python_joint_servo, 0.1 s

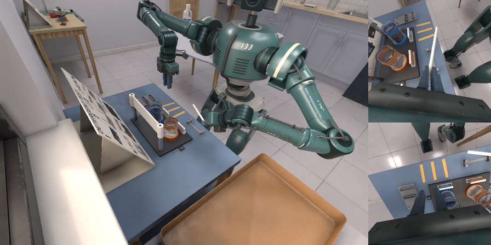R joints 114 51 -107 130 -77 82 -99, 336 -173 146, 0 0 -100, 9 100 0, 22. L joints 45 58 -54 126 97 -64 111, 341 91 86, -6 -70 -71, -84 42 -34, 7. Torso joints 383. Base. Camera 818 429 599, -53 -52 -67, -74 67 7
right.servo_j([1.995, 0.886, -1.864, 2.265, -1.339, 1.440, -1.724])
right.gripper.move(0.022)
left.servo_j([0.785, 1.006, -0.939, 2.195, 1.699, -1.113, 1.934])
left.gripper.move(0.007)
torso.move(0.383)
base.move(0.000, 0.000, 0.000)

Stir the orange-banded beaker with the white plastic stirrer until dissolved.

left.servo_j([0.858, 0.948, -0.897, 2.176, 1.729, -1.187, 1.608])
left.gripper.move(0.000)
